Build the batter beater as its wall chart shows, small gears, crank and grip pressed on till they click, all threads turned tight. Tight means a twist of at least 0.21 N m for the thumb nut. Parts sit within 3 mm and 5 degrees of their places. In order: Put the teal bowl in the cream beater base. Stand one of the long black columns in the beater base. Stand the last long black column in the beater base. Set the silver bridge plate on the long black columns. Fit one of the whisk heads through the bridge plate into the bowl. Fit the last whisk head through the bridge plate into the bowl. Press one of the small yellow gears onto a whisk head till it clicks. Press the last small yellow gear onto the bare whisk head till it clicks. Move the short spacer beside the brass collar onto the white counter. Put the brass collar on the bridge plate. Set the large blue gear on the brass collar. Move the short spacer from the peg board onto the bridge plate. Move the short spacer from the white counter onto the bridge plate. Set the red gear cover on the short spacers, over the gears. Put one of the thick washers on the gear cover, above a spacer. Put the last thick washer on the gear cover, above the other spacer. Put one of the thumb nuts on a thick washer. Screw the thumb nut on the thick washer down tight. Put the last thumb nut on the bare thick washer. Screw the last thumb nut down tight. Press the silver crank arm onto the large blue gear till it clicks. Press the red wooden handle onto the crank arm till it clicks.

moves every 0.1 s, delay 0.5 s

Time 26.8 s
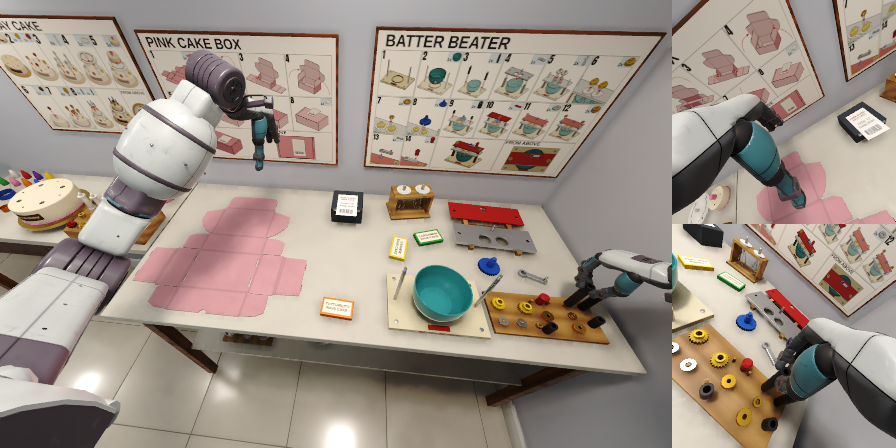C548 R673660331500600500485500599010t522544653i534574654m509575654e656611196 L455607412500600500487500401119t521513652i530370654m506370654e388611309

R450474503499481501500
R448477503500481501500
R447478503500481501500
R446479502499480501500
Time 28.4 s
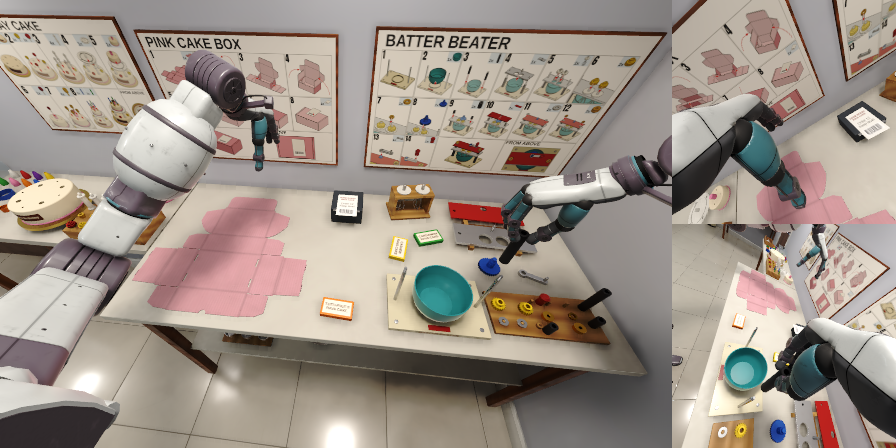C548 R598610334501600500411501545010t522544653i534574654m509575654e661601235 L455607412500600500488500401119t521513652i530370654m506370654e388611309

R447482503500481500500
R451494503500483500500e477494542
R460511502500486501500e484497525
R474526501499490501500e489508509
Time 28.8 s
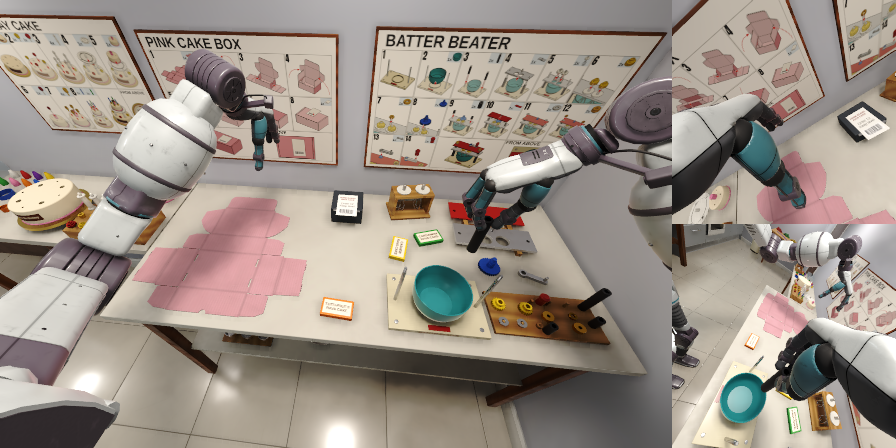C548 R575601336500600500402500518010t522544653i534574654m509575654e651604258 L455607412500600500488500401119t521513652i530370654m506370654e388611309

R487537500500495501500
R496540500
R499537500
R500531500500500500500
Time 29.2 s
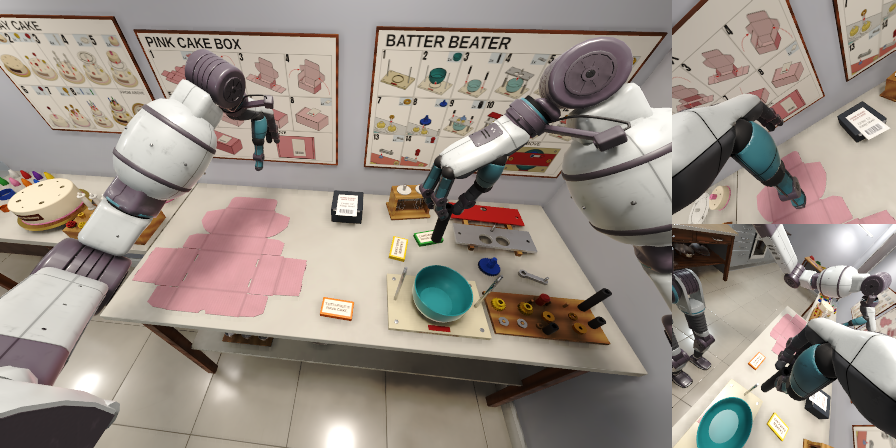C548 R554596337501600500400501492010t522544653i534574654m509575654e641603276 L455607412500600500488500401119t521513652i530370654m506370654e388611309

R500524500
R500516500
R501511500t500511497i498493498
R501507500
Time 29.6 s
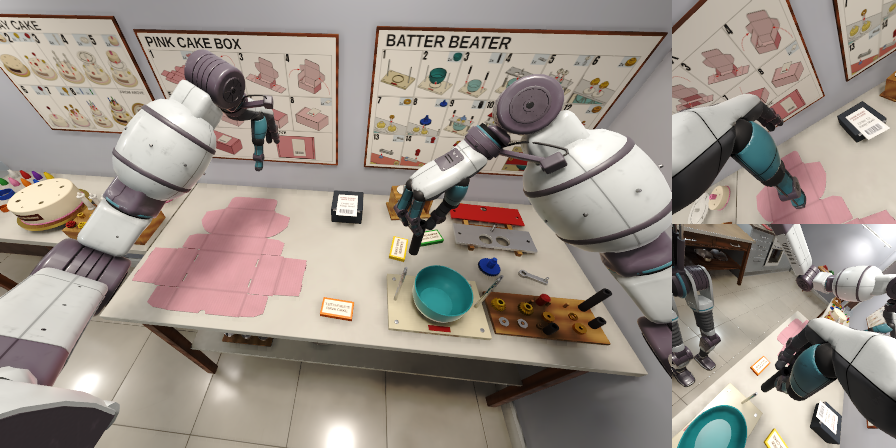C548 R548611337500600500401500486010t522544653i534574654m509575654e639610273 L455607412500600500487500401119t521513652i530370654m506370654e388611309

hold
hold
hold
hold
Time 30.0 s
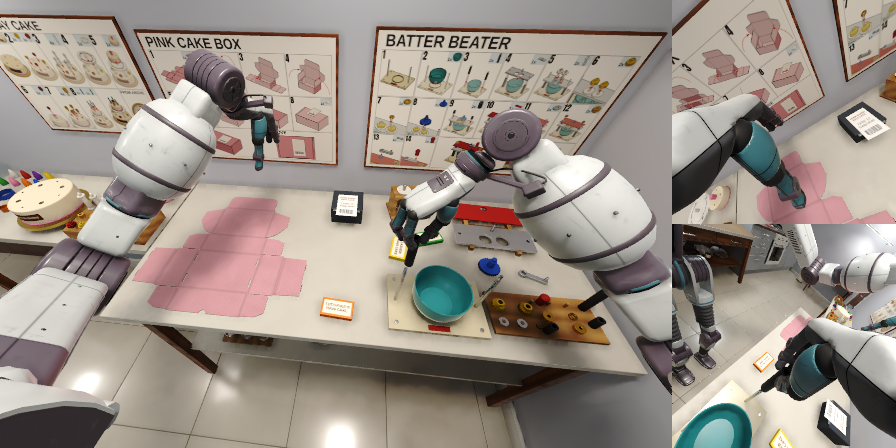C548 R549620337500600499401500485010t522544653i534574654m509575654e640613269 L455607412500600500487500401119t521513652i530370654m506370654e388611309

hold
hold
hold
R500504501500500501500
R501507502499500502500
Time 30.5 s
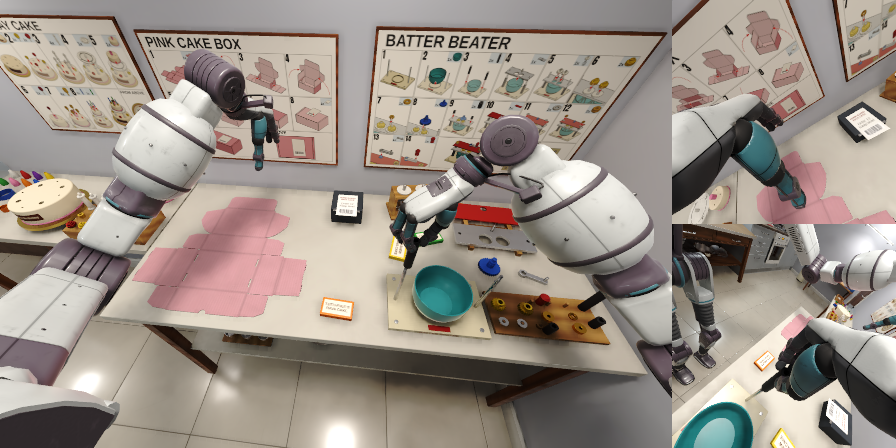C548 R549621337500600500401500485010t522543653i533573654m509575654e640613269 L455607412500600500487500401119t521513652i530370654m506370654e388611309

R501509501
R500508501
R500507500
R500505500
R500503500
hold
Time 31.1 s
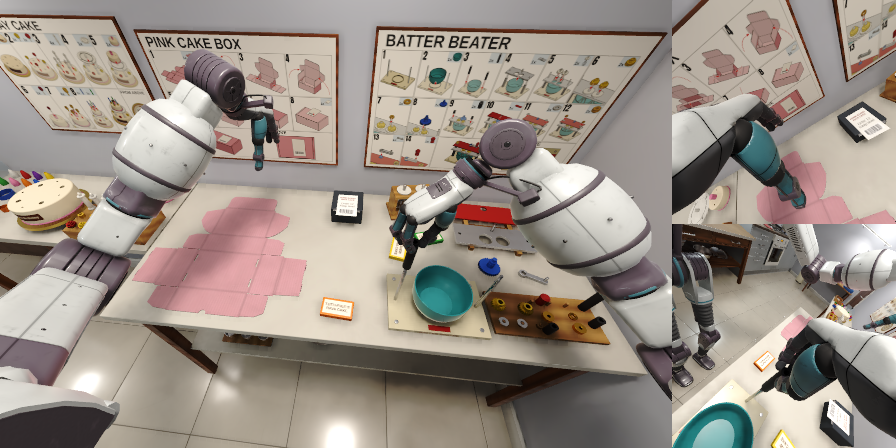C548 R549624337498600499401498485010t522543653i533573654m509575654e639614268 L455607412500600500487500401119t521513652i530370654m506370654e388611309

hold
hold
R500508500
R500517500
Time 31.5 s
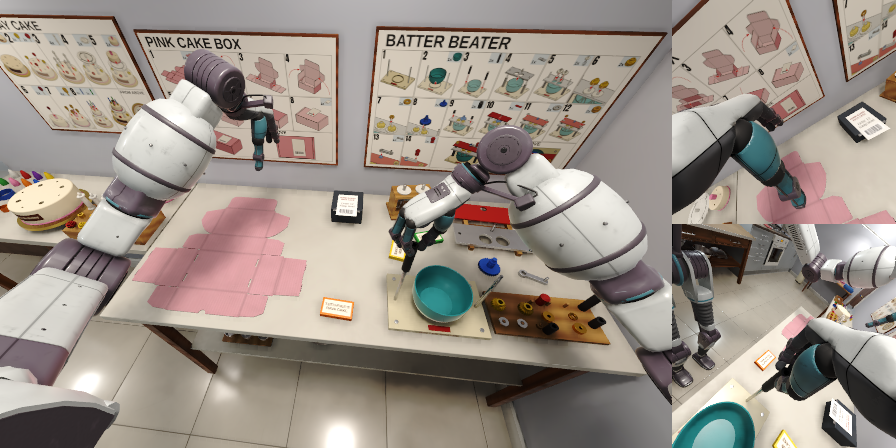C548 R549626338499600499401498486010t522543653i533573654m509575654e639615267 L455607412500600500487500401119t521513652i530370654m506370654e388611309

R500526500
R500530500
R501533500
R501534500
R500533500
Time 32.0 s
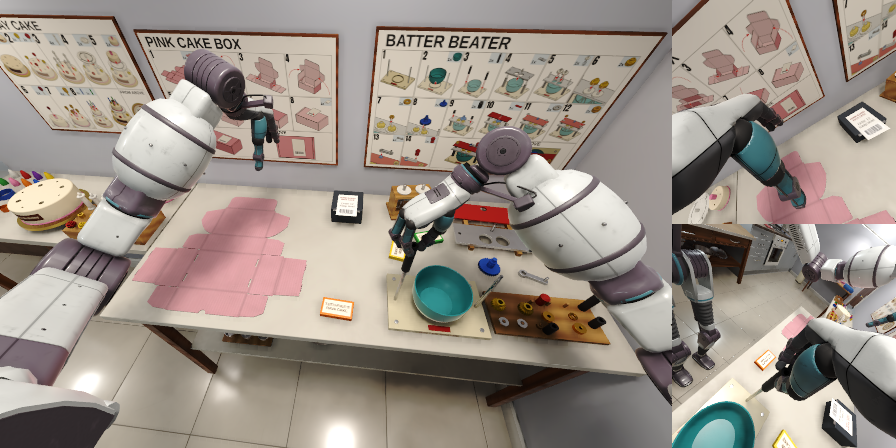C548 R549628338499600499401498485010t522543653i533573654m509575654e639616266 L455607412500600500487500401119t521513652i530370654m506370654e388611309

R500533500
R500533500
R500532500
R500528500
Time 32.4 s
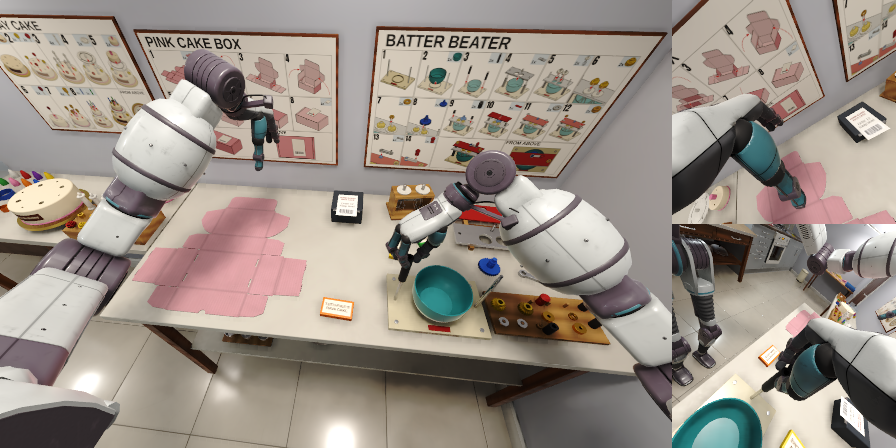C548 R549641338498600498401498485010t522543653i533573654m509575654e638621261 L455607412500600500487500401119t521513652i530370654m506370654e388611309

R500523500
R500518500
R500514500
R500509500
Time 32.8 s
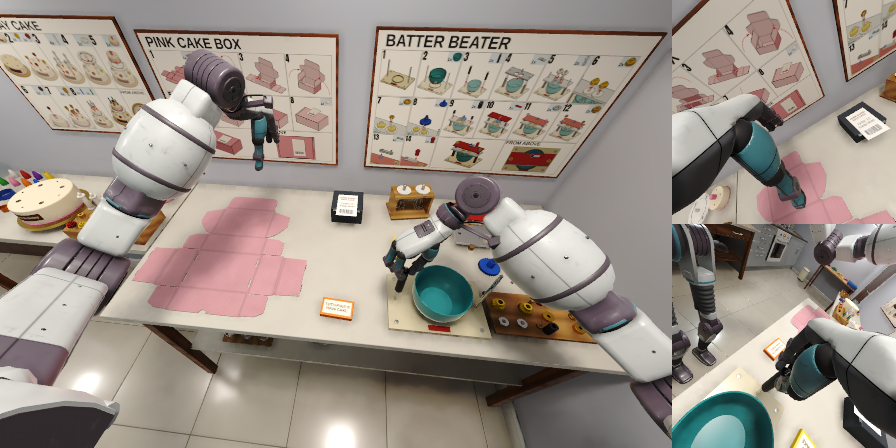C548 R549655337498600498401498485010t522543653i533573654m509575654e637625257 L455607412500600500487500401119t521513652i530370654m506370654e388611309

R500506500t499509497i499495498m500496498
R500504500t500503499i500498499m500499499
Rt500499500i500501500m500501500
hold
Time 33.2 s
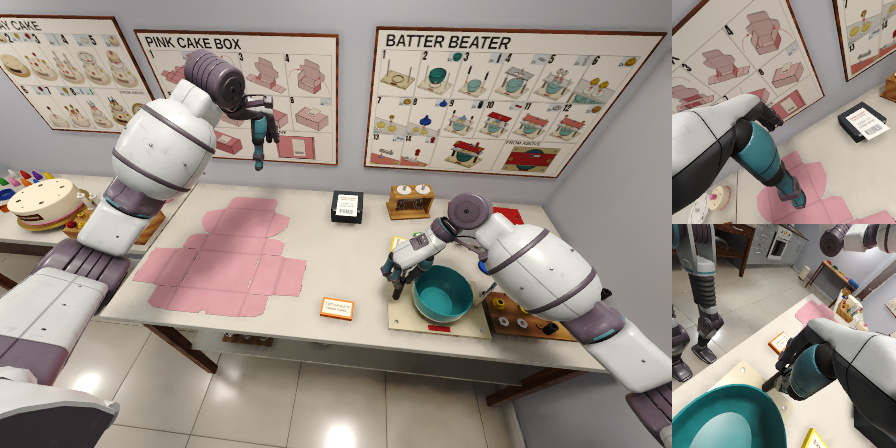C548 R549665337498600498401498486010t522543653i533573654m509575654e636627255 L455607412500600500487500401119t521513652i530370654m506370654e388611309

Rt500499500i500501500m500501500
Rt500499500i500501500m500501500
Rt500497500i500503500m500503500
Rt500492500i500508500m500508500
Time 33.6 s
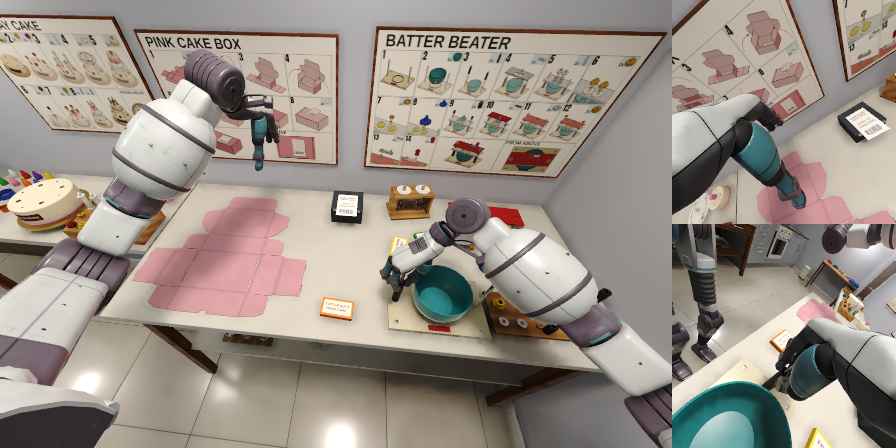C548 R549667337498600499401498485012t522542653i533574654m509576654e636628255 L455607412500600500487500401119t521513652i530370654m506370654e388611309

Rt500493500i500508500m500508501
Ri500505500m500504501
hold
Rm500498500
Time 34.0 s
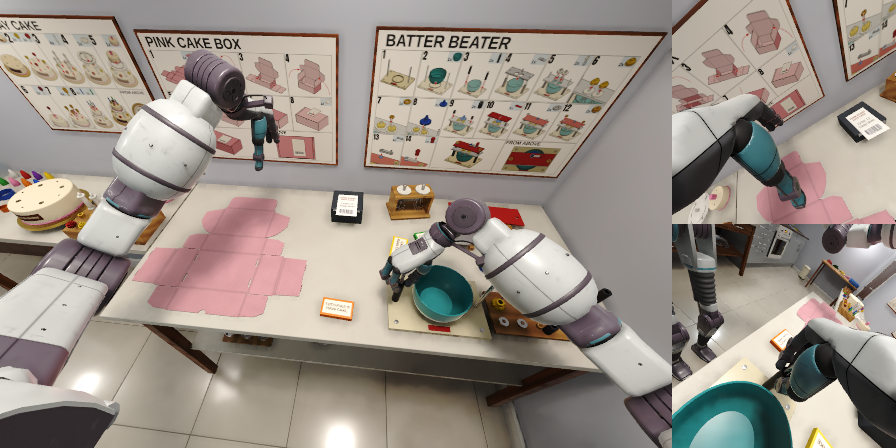C548 R549667337498600499401498485016t521540653i533576654m509577654e636628255 L455607412500600500487500401119t521513652i530370654m506370654e388611309

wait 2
R500490500
R500480500
R500465501
R500456500m500501500
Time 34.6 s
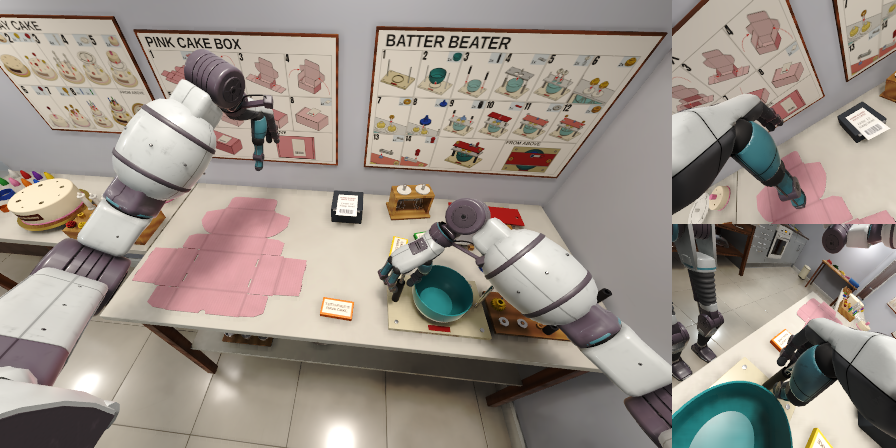C548 R549667337498600499401498486029t521533653i533583654m509583654e636628255 L455607412500600500487500401119t521513652i530370654m506370654e388611309

R500448500
R501446500
R507446500499503500500
R515451499499507500500
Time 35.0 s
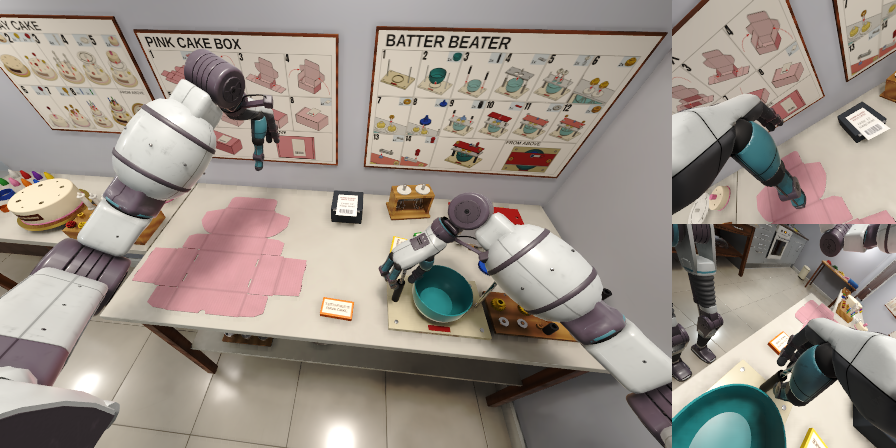C548 R549659337498600499401498485029t521533653i533583654m509582654e637626257 L455607412500600500487500401119t521513652i530370654m506370654e388611309

R526465498500513500500
R534481497500517501500
R538495497500518501500
R539502498500518500500
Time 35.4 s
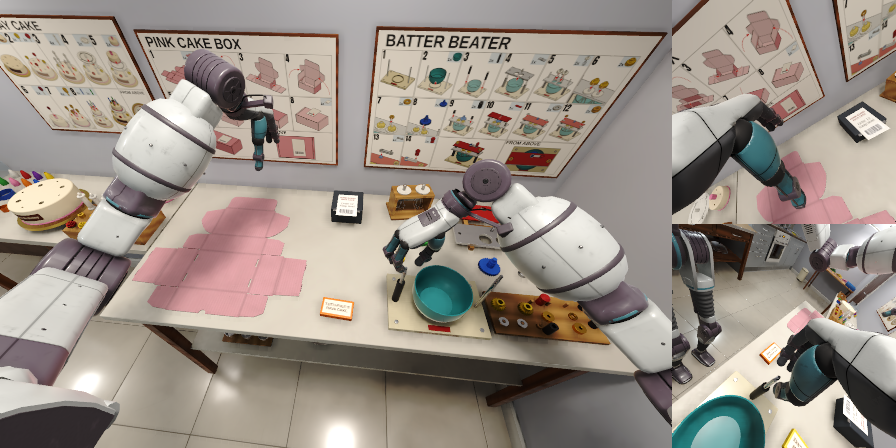C548 R550637338499600499401499487030t521533653i533583654m509583654e640618262 L455607412500600500487500401119t521513652i530370654m506370654e388611309

R538506498500519500500
R538508498500519500500
R538509498500519500500
R538508498500518499500
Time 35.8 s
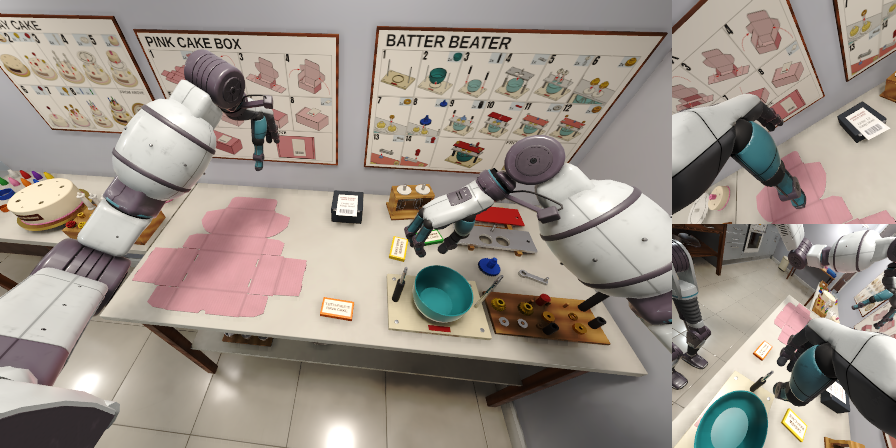C548 R563627337498600499400498509030t521533653i533583654m509583654e649612253 L455607412500600500487500401119t521513652i530370654m506370654e388611309

R537508498501518499500
R537508498501518500500
R537508497500519500500e513480464
R538508498500519499500
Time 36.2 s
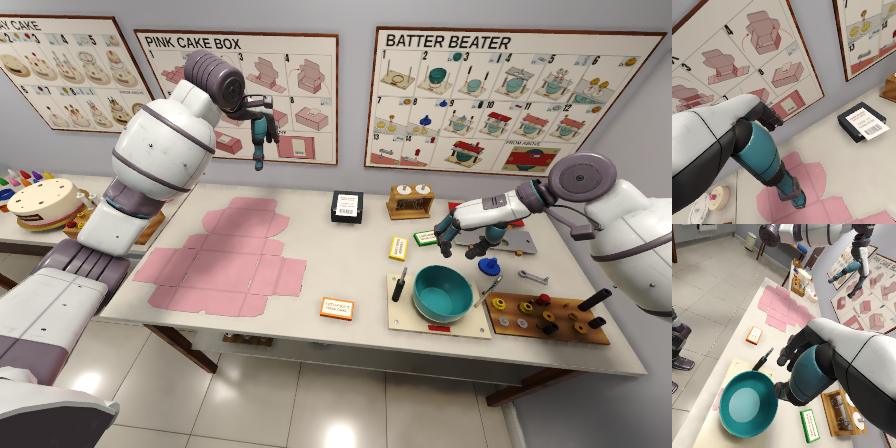C548 R579630336498600499407498536030t521533653i533583654m509583654e658606236 L455607412500600500487500401119t521513652i530370654m506370654e388611309

R538508498501519499500
R538508498501518500500
R537508498501518500500
R537508498500518499500
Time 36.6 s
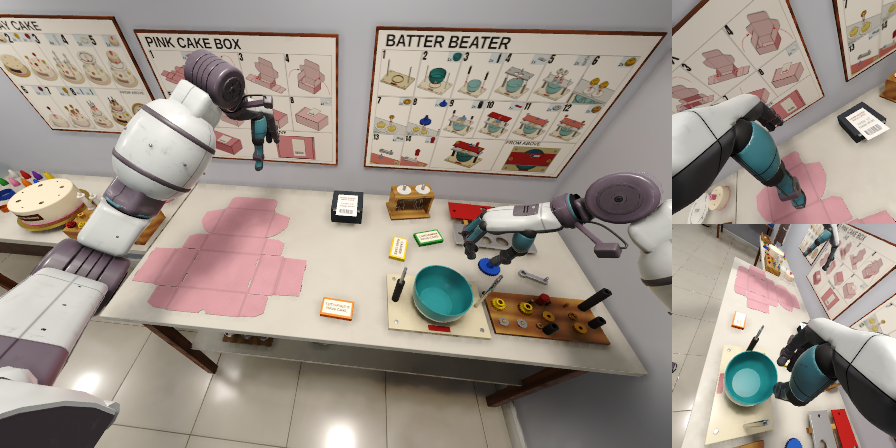C548 R595633335498600500420499560030t521533653i533583654m509583654e665597222 L455607412500600500487500401119t521513652i530370654m506370654e388611309

R537508498500519499500
R537508498500519499500
R537508498500518500500e504478483
R538508498501518500500e500493482
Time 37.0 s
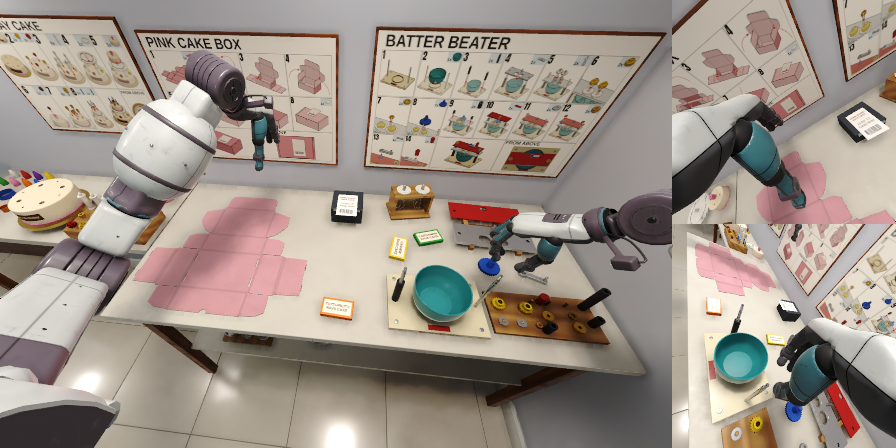C548 R611637334498600500439499579030t521533653i533583654m509583654e669586209 L455607412500600500487500401119t521513652i530370654m506370654e388611309

R538509498501519499500e496509482
R538509498500519499500
R538507498500519499500
R538509497500519499500
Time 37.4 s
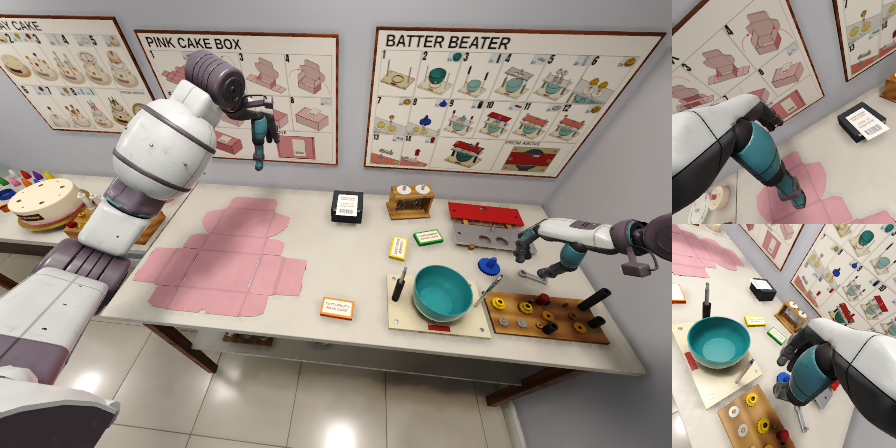C548 R627640333499600500463499593030t521533653i533583654m509583654e672574202 L455607412500600500487500401119t521513652i530370654m506370654e388611309

R537509498500519499500
R538508498500519499500
R538508498499519499500
R538508498499519499500
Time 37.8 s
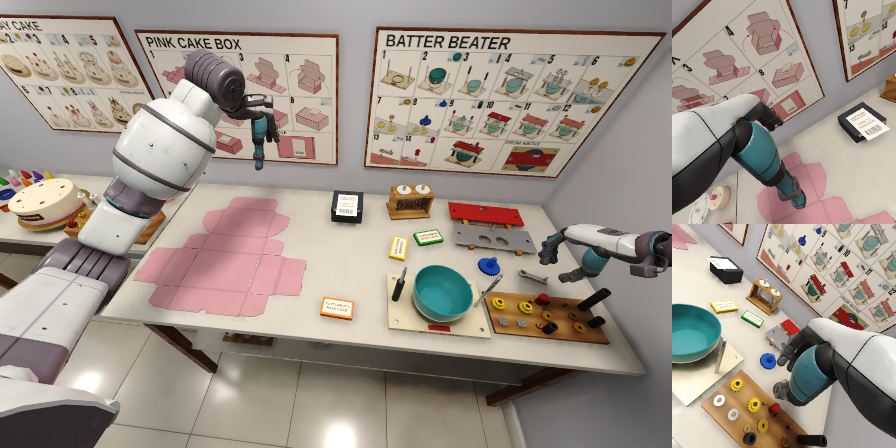C548 R643644333499600501490499599030t521533653i533583654m509583654e670580195 L455607412500600500487500401119t521513652i530370654m506370654e388611309

R537508498500518499500
R537508498500518499500e497509500
R537509498500519499500
R536509499500518499500
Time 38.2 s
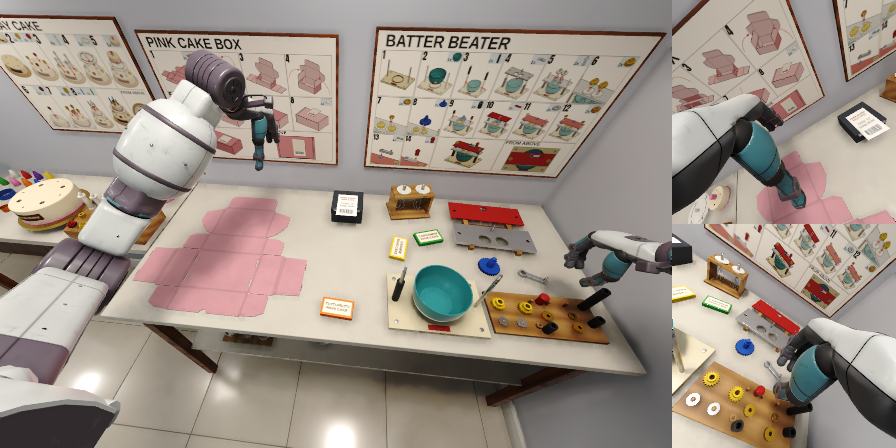C548 R659647331499600501517500598030t521533653i533583654m509583654e667587191 L455607412500600500487500401119t521513652i530370654m506370654e388611309

R530511499499516499500
R524513499499512499500
R514516499500507499500
R506516500500503499500
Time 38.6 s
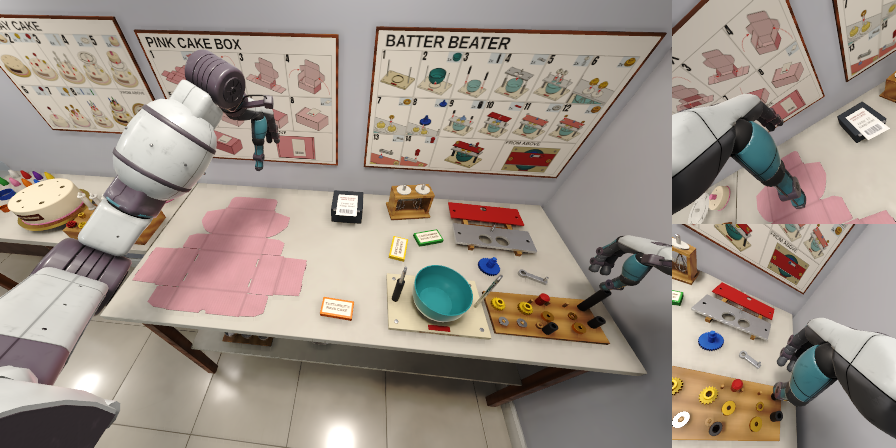C548 R675650330499600501543500590030t521533653i533583654m509583654e665591191 L455607412500600500487500401119t521513652i530370654m506370654e388611309

R501513500
R500508501
R499505500
hold
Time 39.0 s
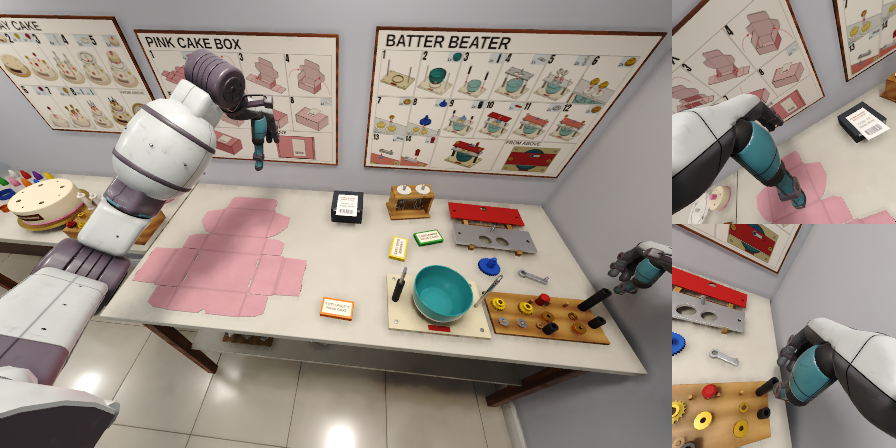C548 R685656329500600500558500581030t521533653i533583654m509583654e664595193 L455607412500600500487500401119t521513652i530370654m506370654e388611309

hold
hold
Re496509500
Re488526500
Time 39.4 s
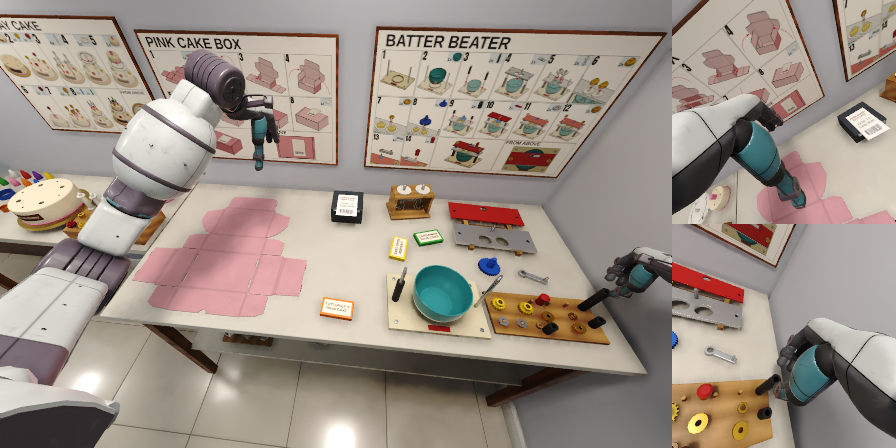C548 R686659329500600500559500581030t521533653i533583654m509583654e664597193 L455607412500600500487500401119t521513652i530370654m506370654e388611309

Re480541503
R501500500500501500500e476545504
R501500500e474544507
Re473542510
R499501499e472541512
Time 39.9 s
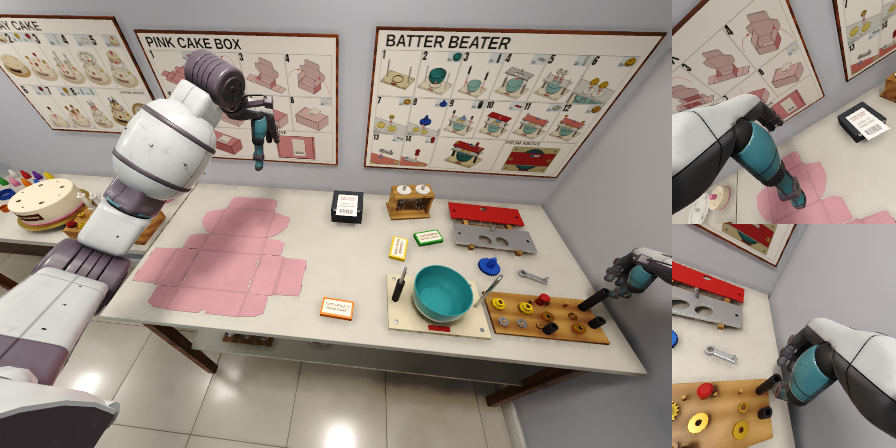C548 R685660329501600500559500581030t521533653i533583654m509583654e661602193 L455607412500600500487500401119t521513652i530370654m506370654e388611309

Re471539515
R500501500e470537518
Re469534521
Re468532522
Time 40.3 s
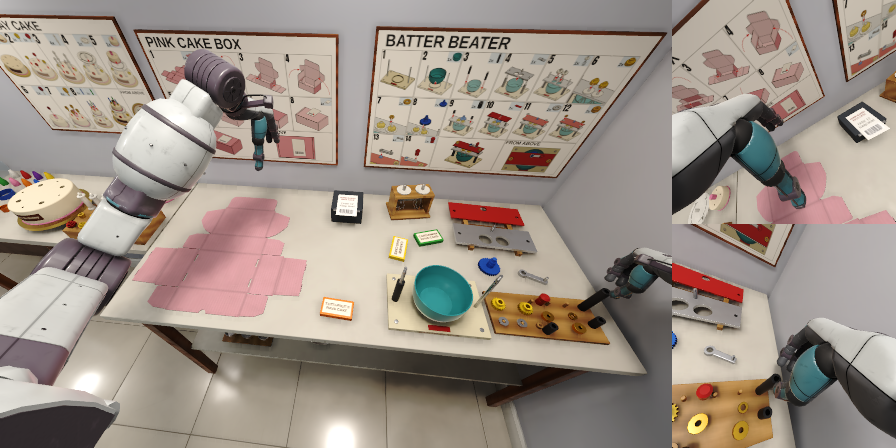C548 R686660330500600500560500580030t521533653i533583654m509583654e651620196 L455607412500600500487500401119t521513652i530370654m506370654e388611309

Re468530524
R500501500e468528526
Re467526528
R500500500e467522530
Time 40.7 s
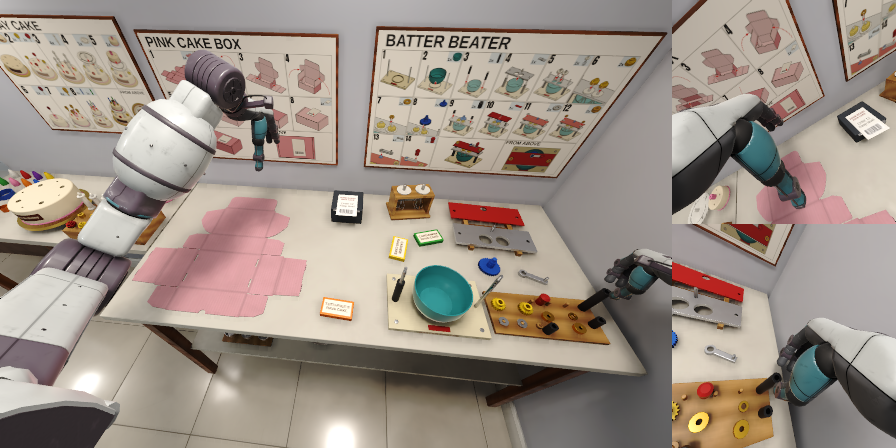C548 R686659329500600500559500580030t521533653i533583654m509583654e638636203 L455607412500600500487500401119t521513652i530370654m506370654e388611309

Re467519532
R500500500499500500500e468516533
Re468514534
R500500500e468511535
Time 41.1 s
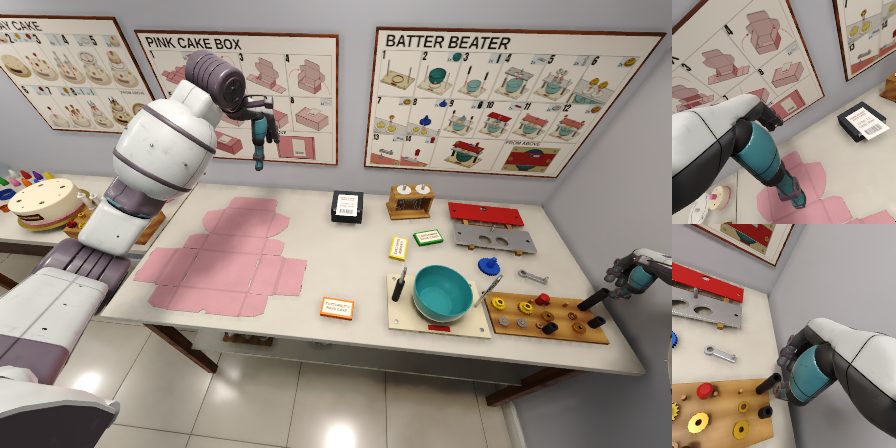C548 R686660329500600500559500580030t521533653i533583654m509583654e624648214 L455607412500600500487500401119t521513652i530370654m506370654e388611309

Re468509536
Re469506537
Re470503537
R500499501e471500538
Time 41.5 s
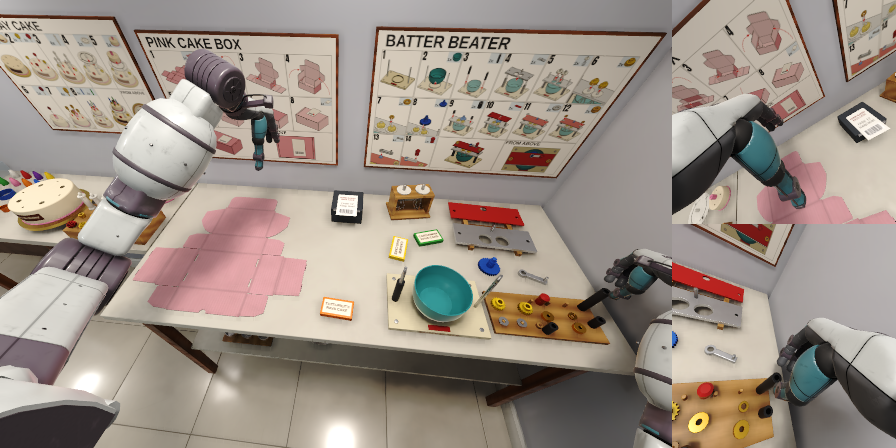C548 R686660330500600500559500581030t521533653i533583654m509583654e610655228 L455607412500600500487500401119t521513652i530370654m506370654e388611309

Re472498538
Re473495538
R500499500e474492538
Re475489539
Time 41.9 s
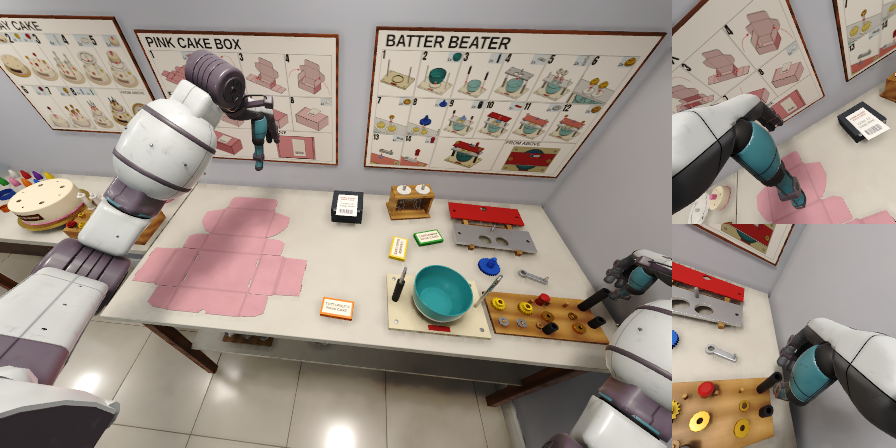C548 R685660329500600501559500581030t521533653i533583654m509583654e597658243 L455607412500600500487500401119t521513652i530370654m506370654e388611309

Re476488538
Re478485538
R501499501e479482538
Re481480538
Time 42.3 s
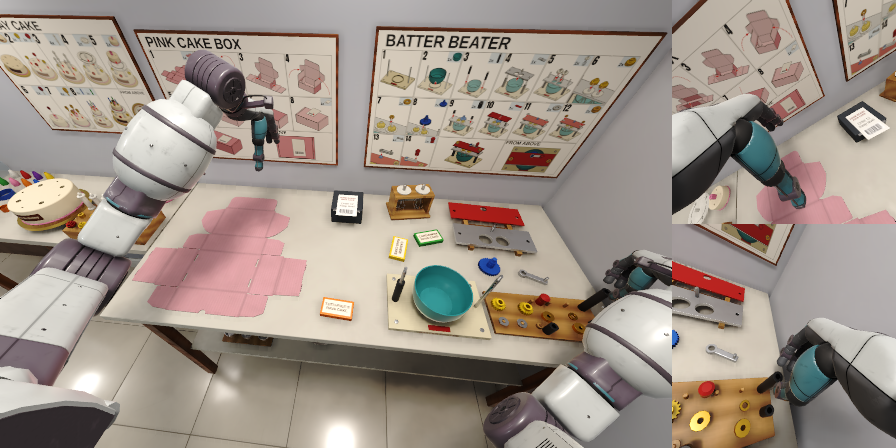C548 R685660329500600501559500581030t521533653i533583654m509583654e585656259 L455607412500600500487500401119t521513652i530370654m506370654e388611309

R501500500e482478536
Re483476536
R501498500e485473535
R500500499e487473534
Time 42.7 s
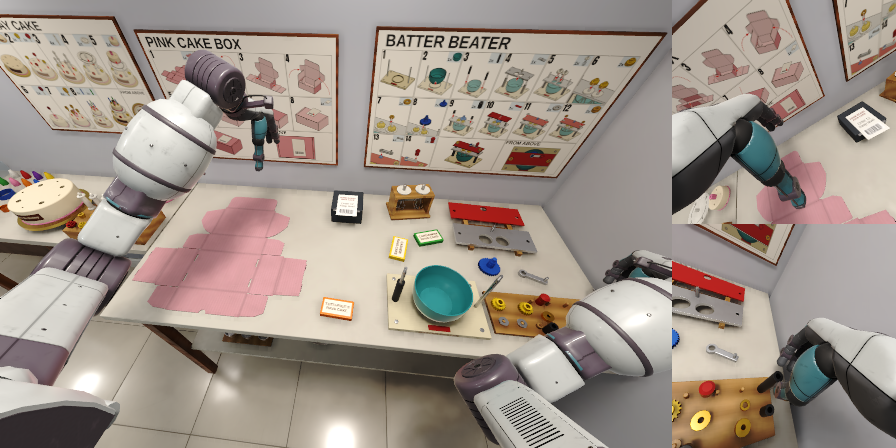C548 R685660329500600501559500581030t521533653i533583654m509583654e576650275 L455607412500600500487500401119t521513652i530370654m506370654e388611309

Re488471533
Re491472528
R500498501
hold
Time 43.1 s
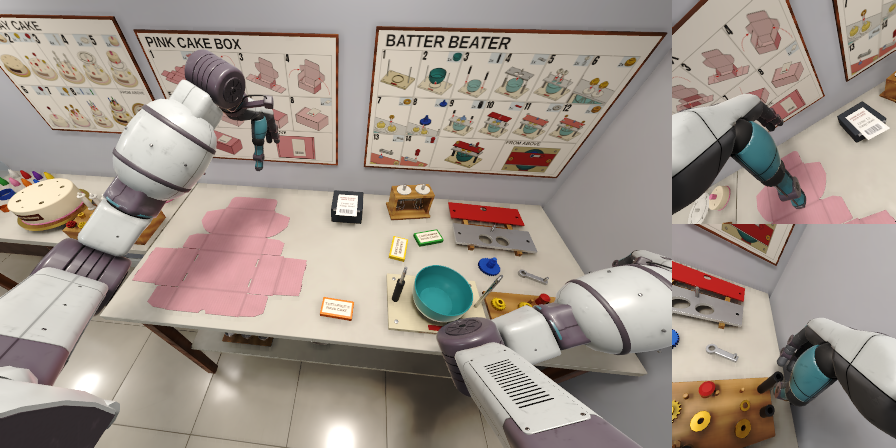C548 R685660330500600501559499581030t521533653i533583654m509583654e569640291 L455607412500600500487500401119t521513652i530370654m506370654e388611309

R501501499
R501500500500500500500
hold
R500501500
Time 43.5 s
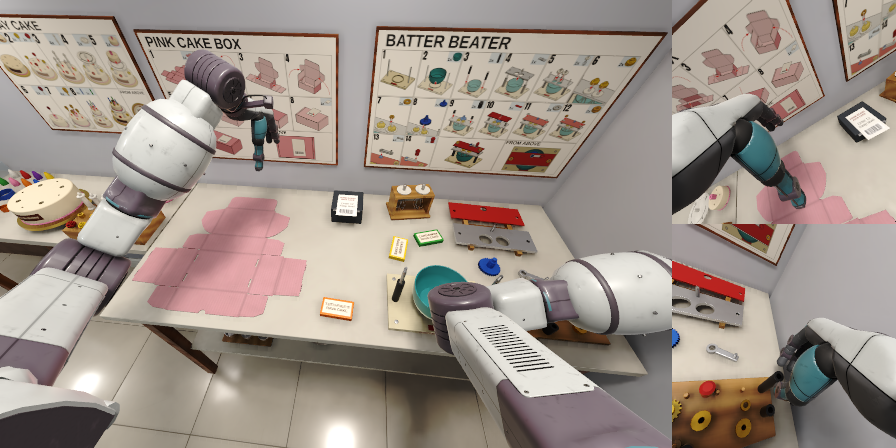C548 R685660330500600501559499581030t521533653i533583654m509583654e565630301 L455607412500600500487500401119t521513652i530370654m506370654e388611309

R501506501e503509492
R503512502500500501500e506517484
R503516501e506518482
R502513500e503515485
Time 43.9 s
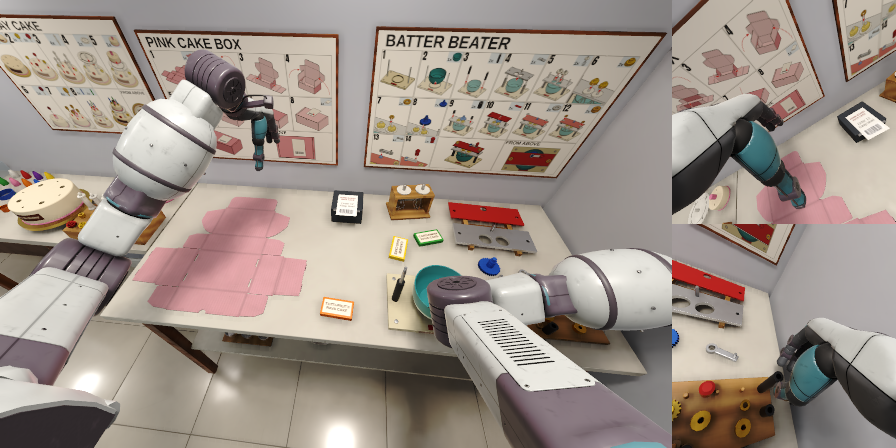C548 R685660330500600500559500580030t521533653i533583654m509583654e565630301 L455607412500600500487500401119t521513652i530370654m506370654e388611309

R500510500e501512486
R499508500e501511488
hold
hold
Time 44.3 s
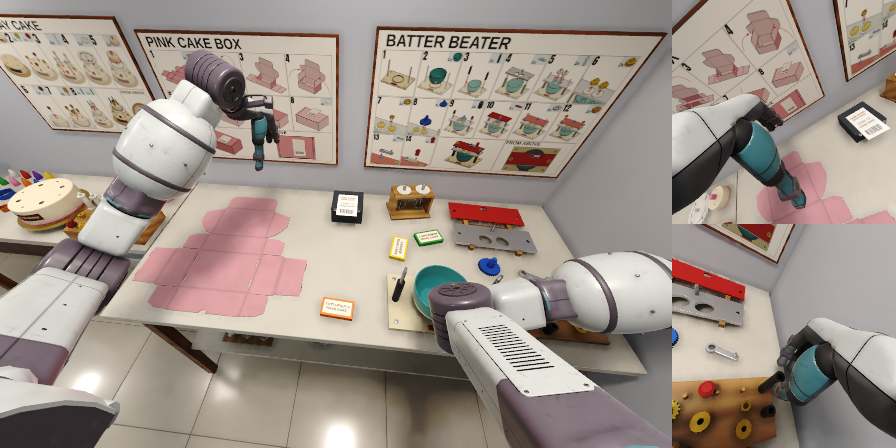C548 R686663330500600499559501580030t521533653i533583654m509583654e567635296 L455607412500600500487500401119t521513652i530370654m506370654e388611309

Ri500501500
Rt500503500i500497500m500496500
Rt500505500i500496500m500495500
hold
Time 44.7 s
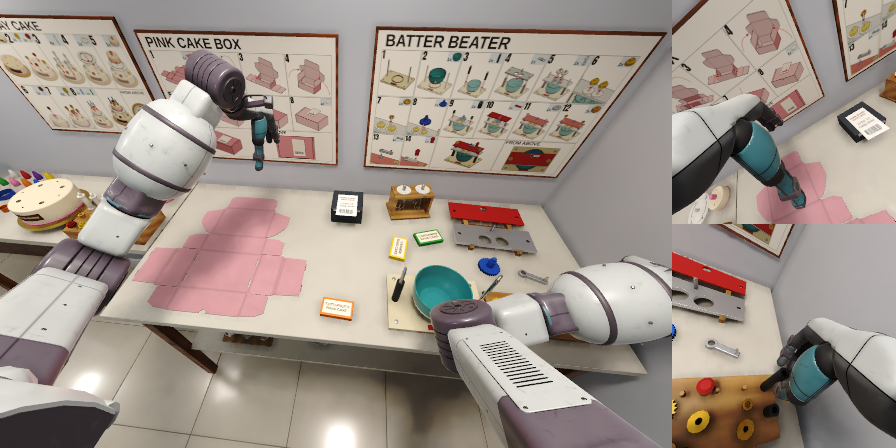C548 R686667330499600500559500581030t521533653i533583654m509583654e567639292 L455607412500600500487500401119t521513652i530370654m506370654e388611309

Rt500504500i500496500m500495500
Rt500504500i500496500m500495500
Ri500496500m500495500
Rt500504500i500496500m500495500
